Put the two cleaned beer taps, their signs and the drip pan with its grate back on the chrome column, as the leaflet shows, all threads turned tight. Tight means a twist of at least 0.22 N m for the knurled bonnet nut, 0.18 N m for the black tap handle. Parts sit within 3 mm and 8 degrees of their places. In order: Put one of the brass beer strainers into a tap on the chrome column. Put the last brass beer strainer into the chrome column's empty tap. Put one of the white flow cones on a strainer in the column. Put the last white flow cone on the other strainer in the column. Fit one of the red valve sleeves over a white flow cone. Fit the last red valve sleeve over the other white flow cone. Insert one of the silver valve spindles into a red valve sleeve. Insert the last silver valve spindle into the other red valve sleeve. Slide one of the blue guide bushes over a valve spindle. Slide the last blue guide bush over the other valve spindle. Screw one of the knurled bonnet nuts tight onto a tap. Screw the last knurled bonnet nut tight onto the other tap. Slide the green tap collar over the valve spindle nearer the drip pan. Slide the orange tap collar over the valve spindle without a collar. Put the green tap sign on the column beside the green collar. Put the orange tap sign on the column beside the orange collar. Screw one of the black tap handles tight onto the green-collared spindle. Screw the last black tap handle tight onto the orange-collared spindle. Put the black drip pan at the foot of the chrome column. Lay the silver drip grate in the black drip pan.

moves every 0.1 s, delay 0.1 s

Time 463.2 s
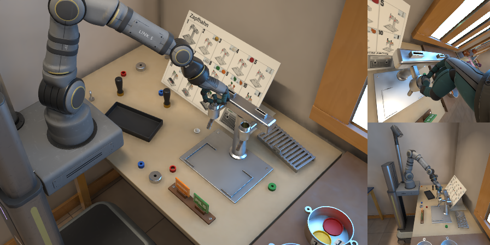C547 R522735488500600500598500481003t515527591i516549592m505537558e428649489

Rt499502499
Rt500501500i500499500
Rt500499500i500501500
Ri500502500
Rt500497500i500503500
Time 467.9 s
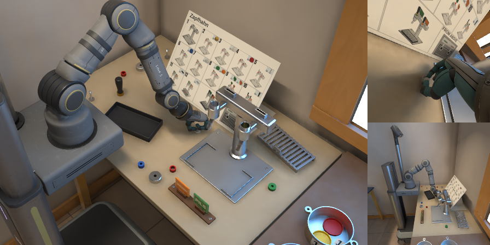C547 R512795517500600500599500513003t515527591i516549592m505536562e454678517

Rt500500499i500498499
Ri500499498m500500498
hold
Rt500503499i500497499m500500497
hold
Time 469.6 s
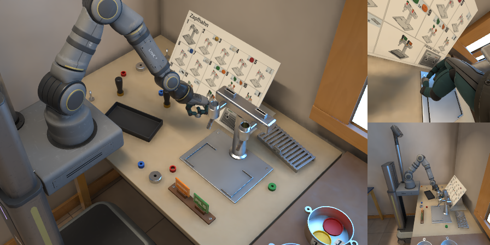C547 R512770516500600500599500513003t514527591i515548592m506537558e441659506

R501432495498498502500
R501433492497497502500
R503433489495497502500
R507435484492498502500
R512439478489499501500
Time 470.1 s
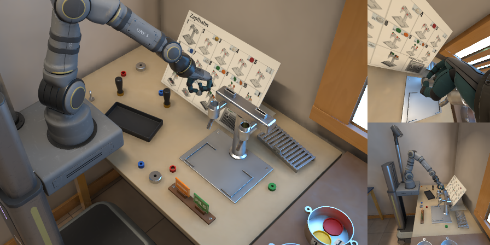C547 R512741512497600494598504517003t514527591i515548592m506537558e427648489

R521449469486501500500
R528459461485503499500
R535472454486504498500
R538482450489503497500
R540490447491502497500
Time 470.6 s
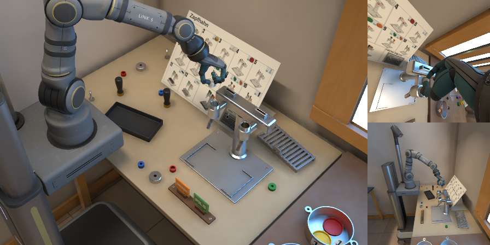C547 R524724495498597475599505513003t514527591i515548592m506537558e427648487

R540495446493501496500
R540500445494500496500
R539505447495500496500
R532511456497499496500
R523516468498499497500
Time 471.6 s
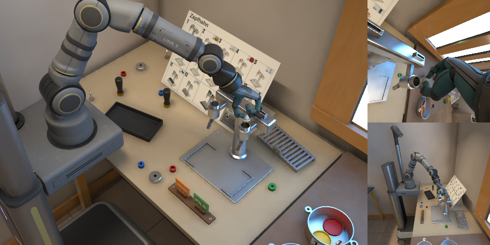C547 R543727467504594466599500512003t514527591i515548592m506537558e444654489

hold
hold
R500500501
R500500502
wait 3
R500504500
R500509500
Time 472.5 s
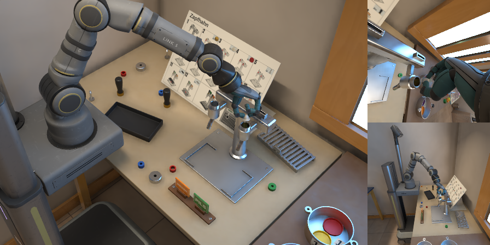C547 R543728468504594466599500512003t514527591i515548592m506537558e443654489

R500512500
R500512500
R501509500
R501507500
R501505500
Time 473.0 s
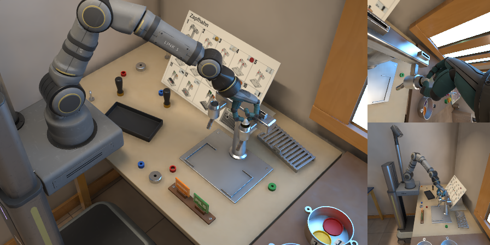C547 R543732468504594466599500512003t514527591i515548592m506537558e445655490

R500505500
R500504500502500500500
R500504499505500501500
R501503498511500502500
R501502497517500503500
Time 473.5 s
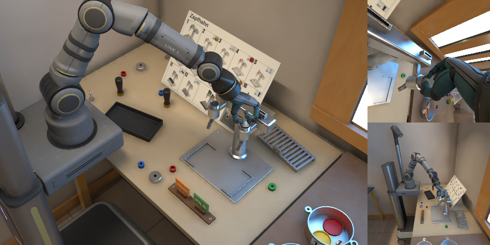C547 R543734467503596471599500512003t514527591i515547592m506537558e446655487

R501500497521500503500
R500500497521500502500
R501500498517500502500
R501500499513500501500
hold
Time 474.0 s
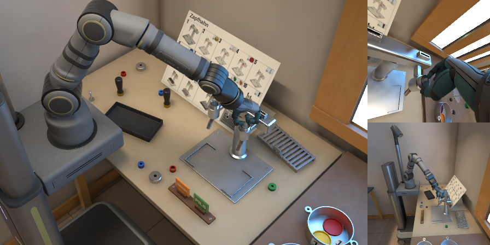C547 R543734467500600497599500512003t514527591i515547592m506537558e448655477

R500500500504500500500
R500500500
hold
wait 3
Rt500501499i500498499
Rt500499500i500499500
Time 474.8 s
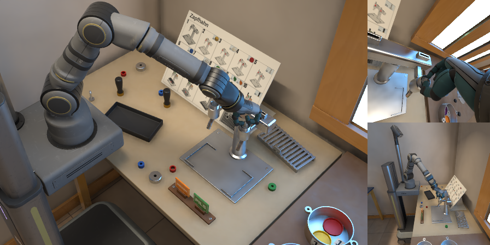C547 R543735467500600501599500512003t514527591i515547592m506537558e448655476

Ri500501500
Rt500498500i500502500
Rt500497500i500504500
Rt500499500i499505500m500500502
Rt500501500
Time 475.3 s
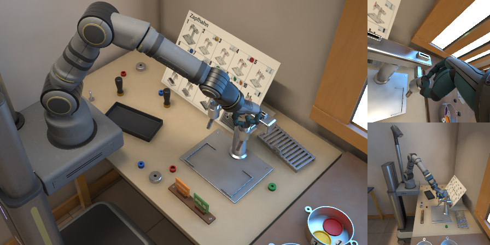C547 R543735467500600501599500512006t514524591i515550592m506537558e448655476

hold
R500496500i500502500
R500488500
R500481500
R500477501i500500499m500500501
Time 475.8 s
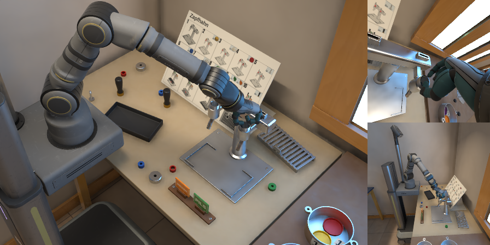C547 R543732467500600501599500512007t514526591i515553592m506537560e447655476

R500481501m500500502
Ri500499500
Ri500499500
R501499500
hold
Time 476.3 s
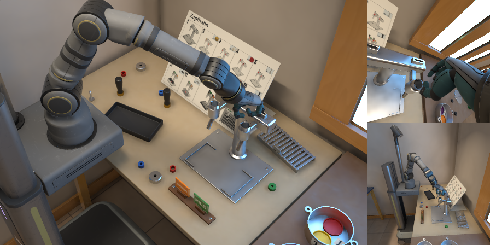C547 R543727467500600501599500512006t514526591i515553592m506536562e445654476

hold
Ri500501502m500500501
Rt501495506i499508509m499501510
Rt500481513i501521514m498509527
Rt501470513i502531511m499533540
Rt500471507i505527504m500550533
Rt498479500i505514499m501541517
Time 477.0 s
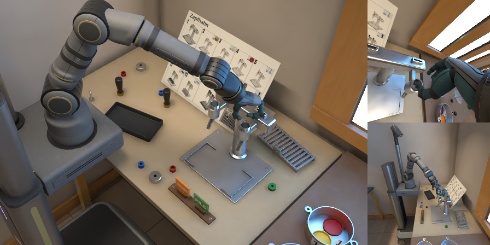C547 R543727467500600501599500512049t515504605i515579606m504552597e445654476

Ri504506498m502525502
Ri502503499m501511499
hold
hold
hold
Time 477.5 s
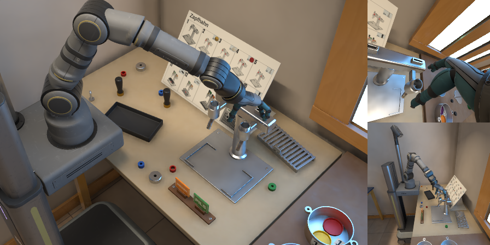C547 R543727467500600501599500512081t513489603i520588605m505589605e445654476

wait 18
R490497512499495500500t500510501i500494500m500493500
R478494525498490500500t500515501i500489500m500488500
R466490540497484500500t500515501i500488500m500487500
R459490547497482501500t500512500i500489500m500487500
R456493552497481501500t500513500i500487500m500488500
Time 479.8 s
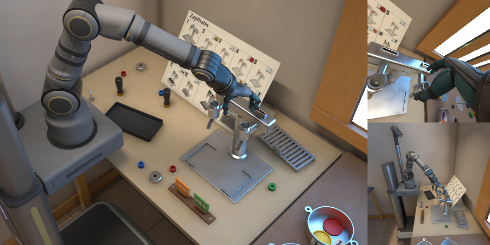C547 R534724478501600498596500527058t513505605i520575605m505576605e436650478

R455497553497481501500t500507500i500487500m500488500
R456502554498481501500t500506500i500495500m500495500
R457508554499482502500t500504500i500496500m500495500
R459514554499483503500m500497500
R461519554499484503500t500500499i500499500m500499500
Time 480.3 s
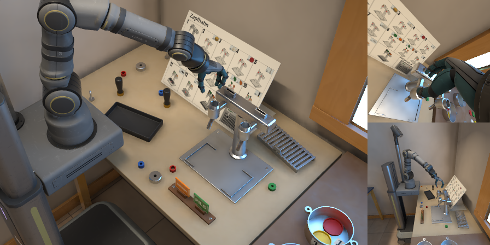C547 R515726501500600495585503552037t513514605i520564605m505564605e423647478

R462523553500485503500t500502500i500498500m500498500
R463527552500487502500t500501500i500499500m500499500
R463529551501488502500t500503500i500498500
R463530550501489501500t500501500i501500500
R463531549501490501500
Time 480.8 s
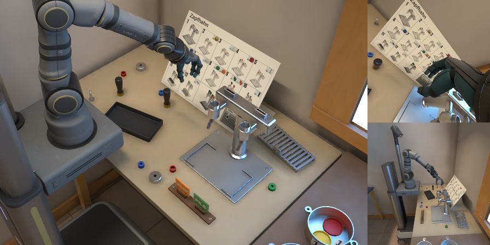C547 R499737524498600494573505568033t513516604i520562605m505563605e422647480

R462531549501491501500i500501500
R462531549501491501500
R461532548501491501500
R461531548501492500500
R460531548502493500500
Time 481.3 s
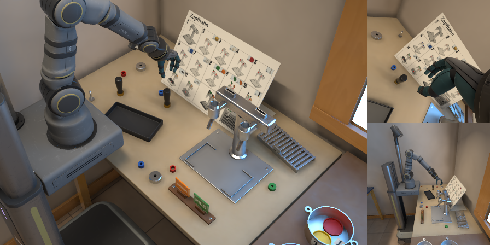C547 R482751545498600495564505577034t513516604i520563605m505563605e427648487

R459530548502493500500
R458530547502493500500
R457529547502494500500
R457529547502494500500
R457529546502494500500
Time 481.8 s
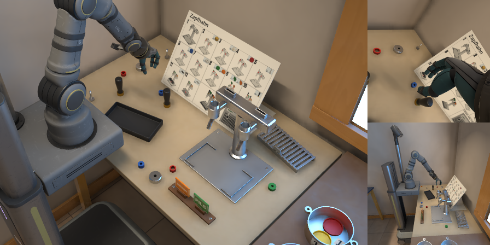C547 R464764565499600497556503583034t513516604i520563605m505563605e431653502

R458529546502494500500
R457529545502495499500
R457530545502495499500
R458532542502495500500
R463533539501496500500
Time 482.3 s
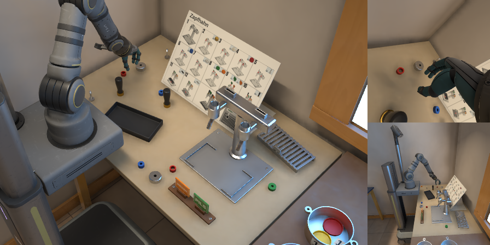C547 R446777585500600499549501587034t513516604i520563605m505563605e426664520

R474533527501497500500
R486531515
R495521504
hold
hold
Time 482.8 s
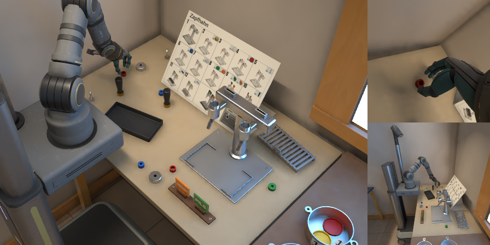C547 R439789592500600500547500588034t513516604i520563605m505563605e425673529

hold
hold
hold
R502499499
hold
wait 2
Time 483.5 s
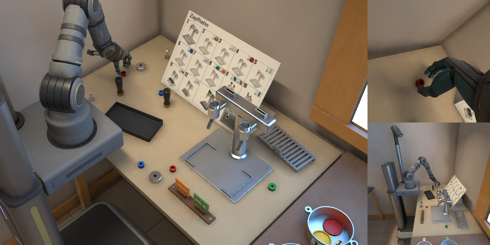C547 R439789592500600500547500588034t513516604i520563605m505563605e426673529

R501508499
R501514499t500502500i500497500m500498500
R501514499t500504500i500495500m500496500
R501508500t500504500m500496500
Rt500504500i500495500m500496500
Rt500504500i500495500m500496500
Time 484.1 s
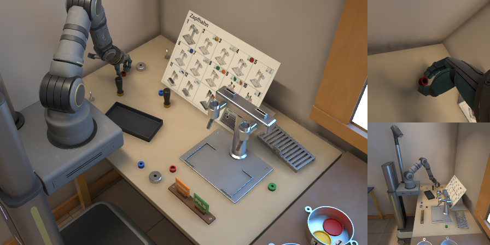C547 R440793592500600500547500588027t513520604i520558605m505559605e427677531

Rt500504500i500495500m500496500
Rt500504500i500495500m500496500
Rt500504500i500495500m500496500
Rt500499500i500498500m500496500
Ri500500499m500496500
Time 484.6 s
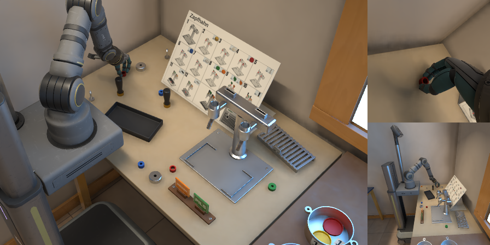C547 R440793592500600500547500588017t513523605i520553606m505553605e427676531

Rm500495500
Ri500501500m500495500
Rt500506499i500498500m500500499
Rt500507499i500497500m500501499
Rm500501499
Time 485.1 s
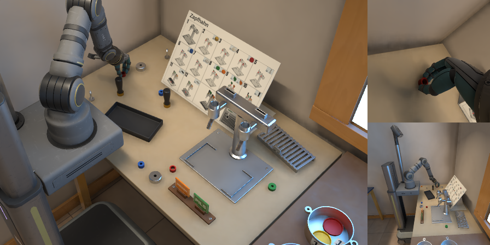C547 R440793592500600500547500588017t513522605i520552605m505551605e427676531

Rm500498499
Rt500504499i499497499
Rm500497499
hold
Rt500505499
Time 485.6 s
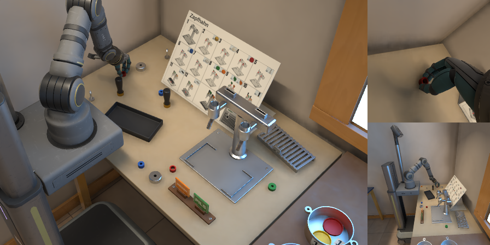C547 R440793592500600500547500588016t513523604i520552605m505551605e427677531

R502497499
R505487495500501500500
R511475489500502500500
R521466478500505501500
R531464467500507501500
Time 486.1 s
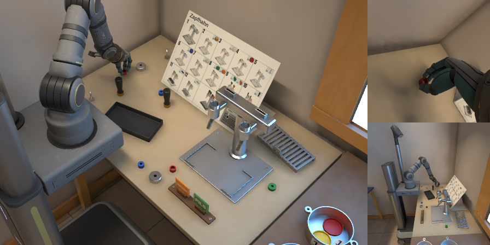C547 R442786589500600500549500587016t513523604i520552605m505551605e427671527

R539465459500509501500
R542468456500510501500t501506499
R542469455500510501500i499497499
R542471455500510501500t501507498i499496499m500497499
R542471454500510500500
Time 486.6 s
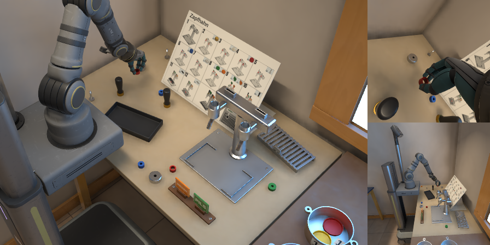C547 R459772571499600501560500580015t513524605i520552605m505551605e432658510

R542471454500511500500
R541471454499511500500t500504499i500497499m500498499
R541470454499511500500t500505499
R540470453499511500500t500506499m500497499
R540470453500511500500i499496499
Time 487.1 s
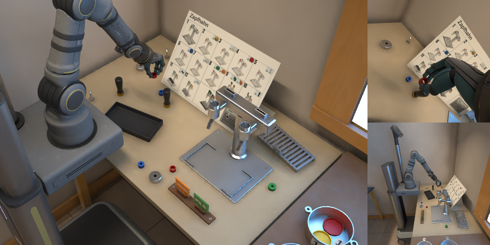C547 R476759551499600501572500569016t513523604i520552605m505551605e429650494

R539469453500511500500i499497499
R539469453500511500500t501505499m500498499
R538468452499511500500t501506498
R538468452500511500500t501507498m500497499
R537468452499511500500m500498499
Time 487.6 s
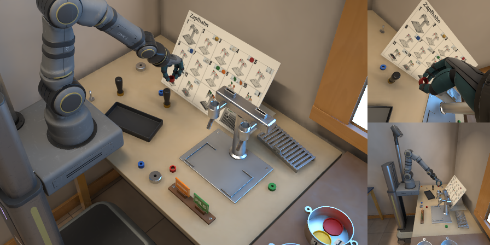C547 R492745531499600501583500556015t513524604i520552605m505551605e423647482

R537468452500510500500i500496499m500497499
R536467453499510500500
R536466452499510500500
R535466452499510500500
R535466452499511499500
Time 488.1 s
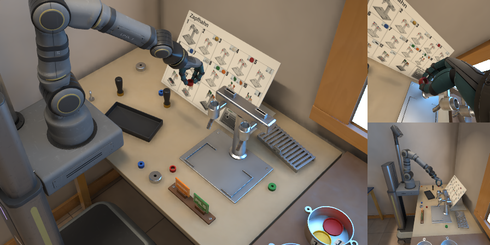C547 R507731510499600501590501543015t513524604i521552605m506551605e419646478

R535468452500511499500
R534471453499510499500
R529481459499508499500t500506499i499497499
R523491467499507500500
R514498480
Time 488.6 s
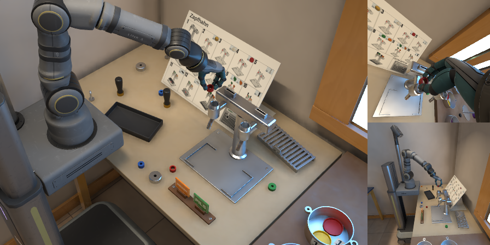C547 R520720491500600500595500530015t513523604i520551605m506551605e423647477

Rt501505499m499498499
hold
hold
hold
hold
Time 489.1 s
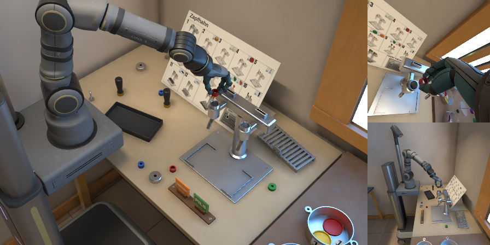C547 R522720489500600500596500528015t513523604i520551605m505551605e424647478

R501501501
R501501502
hold
R500500501
hold
R500500500
hold
R501504500
